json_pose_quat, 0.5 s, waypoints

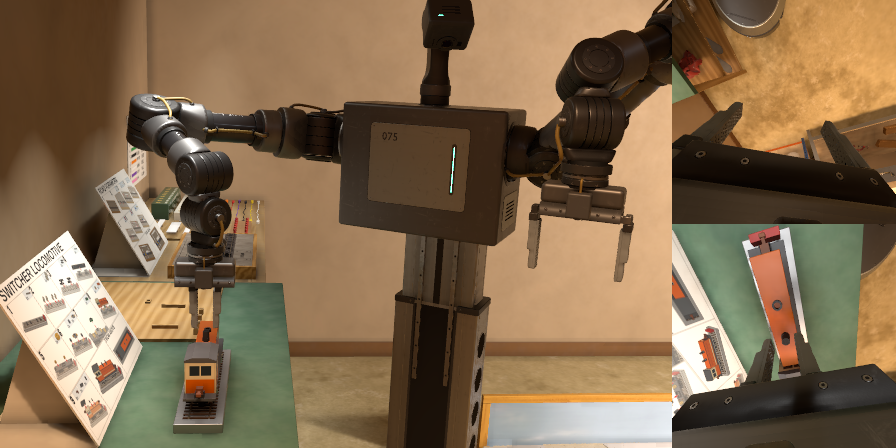R 460 -289 138, 0 0 -100, -54 84 0, 29. L 440 367 349, 0 0 -100, 0 100 0, 110. Base. Camera 1477 489 605, -88 -44 -21, -45 89 4
{"right": {"position": [0.460, -0.289, 0.138], "rotation": [0.000, -0.283, 0.959, 0.000], "gripper": 0.029}, "left": {"position": [0.440, 0.367, 0.349], "rotation": [0.000, 0.000, -1.000, 0.000], "gripper": 0.110}, "base": [0.000, 0.000, 0.000]}

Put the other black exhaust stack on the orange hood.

{"right": {"position": [0.413, -0.369, 0.151], "rotation": [0.000, -0.281, 0.960, 0.000]}}
